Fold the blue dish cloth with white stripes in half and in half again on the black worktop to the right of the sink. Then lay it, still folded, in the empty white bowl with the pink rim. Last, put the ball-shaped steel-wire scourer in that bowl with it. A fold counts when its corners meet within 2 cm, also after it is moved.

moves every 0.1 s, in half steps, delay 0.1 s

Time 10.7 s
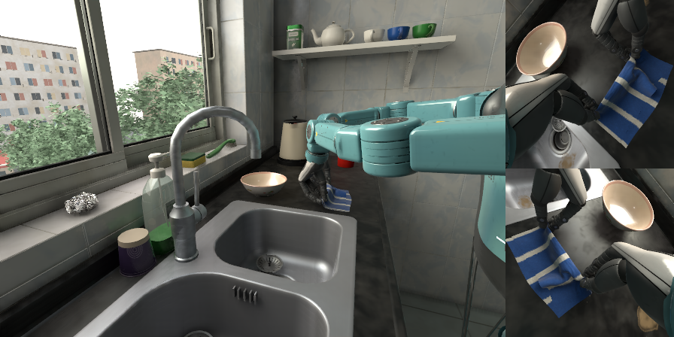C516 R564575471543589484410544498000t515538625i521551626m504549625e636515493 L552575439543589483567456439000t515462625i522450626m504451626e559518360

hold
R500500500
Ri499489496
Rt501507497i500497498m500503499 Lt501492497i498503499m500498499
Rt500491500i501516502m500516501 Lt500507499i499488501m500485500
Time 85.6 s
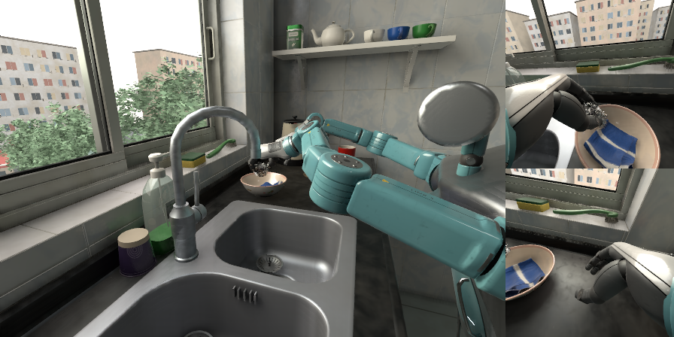C516 R526562507473584453414500550045t515517624i521577626m504577625e628545503 L506557461475577559597520515017t515475625i521443625m504442626e540536364

L509552527
L503552524
L500548521
L501540518
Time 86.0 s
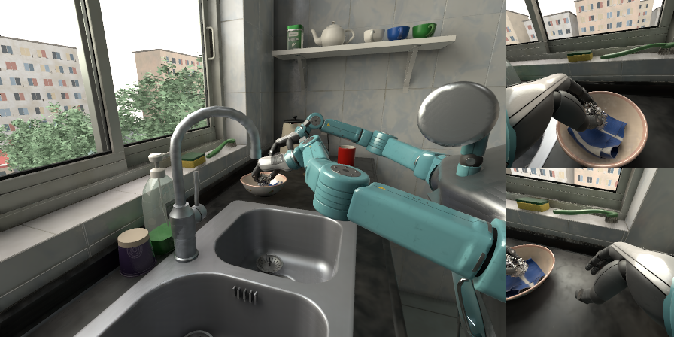C516 R526562507473584453414500550045t515517624i521577626m504577625e628545503 L507568467475577559597520515017t515475625i521443625m504442626e542543369

L500524508
L500508503
hold
hold
Rt500504500i500496499m500498500 L500480494
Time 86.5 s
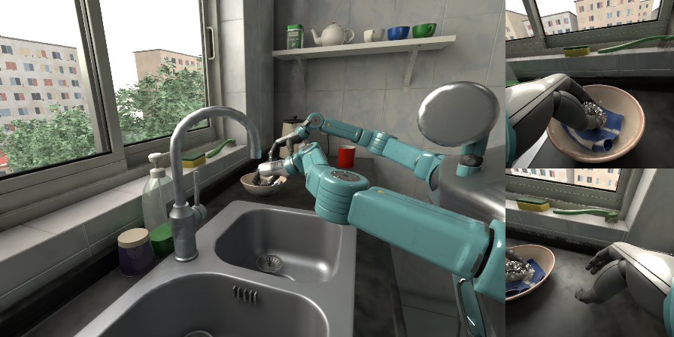C516 R526562507473584453414500550045t515517624i521577626m504577625e628545503 L507571468475577559597520515017t515475625i521443625m504442626e543545370

R499500496501500499500i500495499m500495500 L501458489
R491494478507504496500t500501500i500499500m500501500 L498444483
R482488460515508492500t501505500i500497500m500499500 L493440477
R473484441523510490500t500501500i500499500m500498500 L482436462e482462468
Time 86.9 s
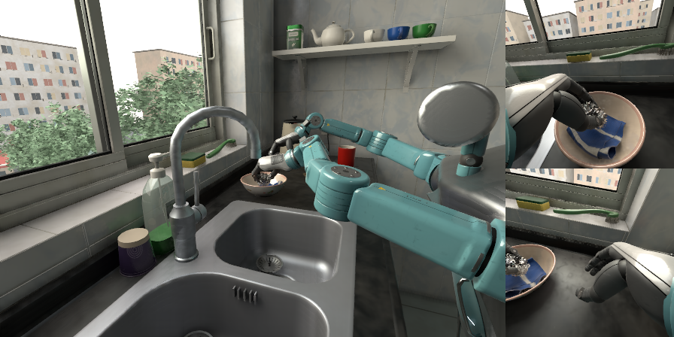C516 R525562504474586457415500552040t515520624i521574625m504575625e626543503 L507562465475577559597520515017t515475625i521443625m504442626e541540367

R468484432526512487500t501504500i500497500m500497500 L474430451e478448452
R465484426527514489500t500499500i500499500m500499500 L466428442e478444449
R465490426529516487500t500503500i500498500 L462426440499498499500
R467502428529514487500t500499500i500501500m500499500 L456428440e485460451
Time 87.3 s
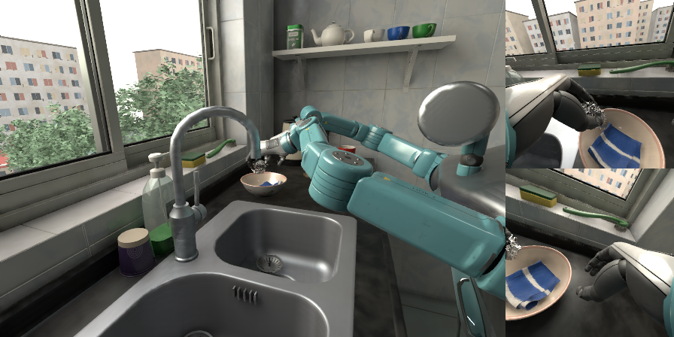C516 R518559490478595477420496560035t515522624i521572625m504573625e615536498 L501547454475577559597520515017t515475625i521443625m504442626e537529357

R468510426528514486500i500501500 L453428440e488462451
R469518428528514486500 L452426441501500499500e491464454
R469522431529514487500 L452426441
R476532446520510490500 L452432444500498497500
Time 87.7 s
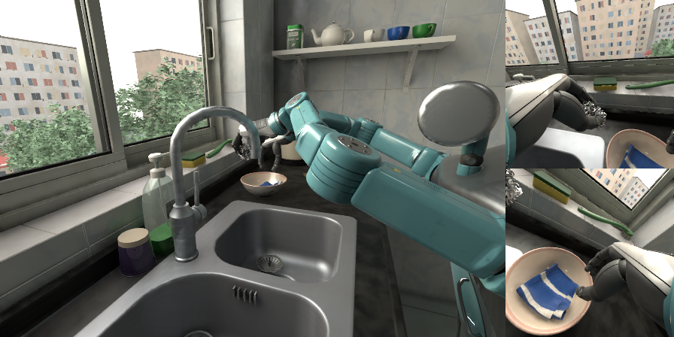C516 R511561476487599499426491567036t515522624i521573625m504572625e600530487 L491531442475577559597519516017t515475625i521443625m504442626e535522347

R483534464513506494500 L456434448
R492538480 L468448462
R496542487501502499500 L477468472
R499542493 L488484487
